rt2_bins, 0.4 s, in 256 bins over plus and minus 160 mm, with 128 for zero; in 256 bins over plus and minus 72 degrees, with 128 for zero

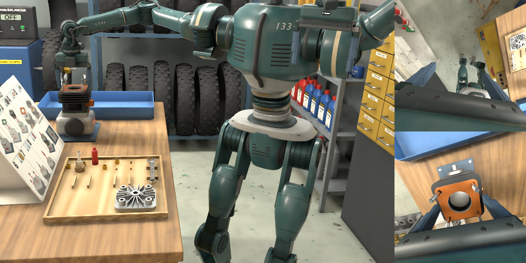R 184 -719 198, -1 0 -100, -59 81 1, 100. L 345 234 440, 0 0 -100, 0 -100 0, 110. Base. Camera 1278 451 617, -81 -46 -36, -51 86 3

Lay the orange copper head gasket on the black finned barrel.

0 128 128 137 128 128 128 22 128 128 128 128 128 128 0 128 128 128
